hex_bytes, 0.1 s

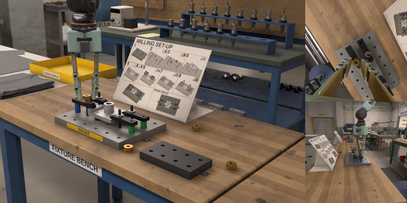R -244 465 1482, 0 100 0, 99 0 16, 38. Camera 1436, 0 32 95, 100 -1 0

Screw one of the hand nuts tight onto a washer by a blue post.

8008008008027FF609C90
